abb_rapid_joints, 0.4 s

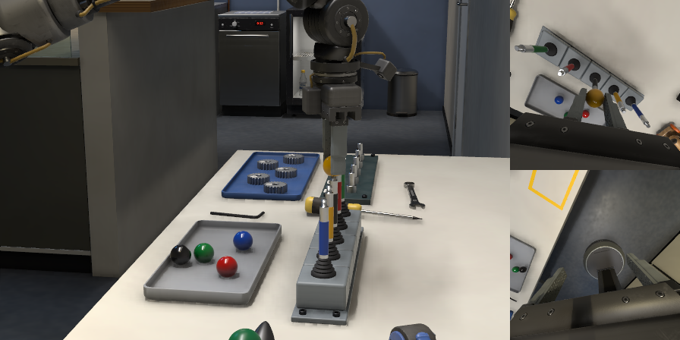R joints 129 -2 -104 94 -71 38 -172, 457 19 272, 0 0 -100, 0 -100 0, 110. L joints -54 131 34 67 -74 30 167, 534 591 166, 0 1 -100, 91 -41 0, 31. Torso joints 666. Camera 1467 -195 456, -80 55 -24, 57 82 -1
T_ROB_R: MoveAbsJ [129.1,-2.4,-104.5,93.7,-70.8,37.9,-172.4], vmax, fine, tool0;
T_ROB_R: g_MoveTo 110.0;
T_ROB_L: MoveAbsJ [-54.4,130.7,34.4,67.5,-73.8,30.4,167.1], vmax, fine, tool0;
T_ROB_L: g_MoveTo 30.8;
Set_torso [666.1];

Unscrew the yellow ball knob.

T_ROB_L: MoveAbsJ [-52.8,131.3,30.9,69.0,-70.9,31.8,151.2], vmax, fine, tool0;
T_ROB_L: g_MoveTo 45.8;
